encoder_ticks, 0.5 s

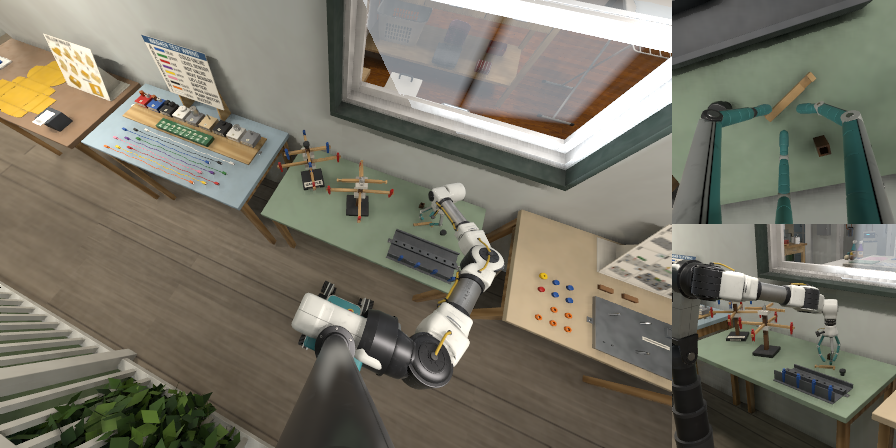R joints 73 27 -97 58 84 -69 -11, 697 -258 34, 0 0 -100, 72 69 0, 44, tips 0 -28 200, 25 14 200, -25 14 199. Torso joints 423. Base. Camera 39 15 1180, 35 15 -92, 39 -92 0
2882,2359,940,2710,3006,1262,1923,44,0,-28,200,25,14,200,-25,14,199,423,0,0,2048

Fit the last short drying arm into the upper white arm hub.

2877,2370,950,2722,2999,1258,2067,45,0,-29,200,25,14,200,-25,14,200,423,0,0,2048
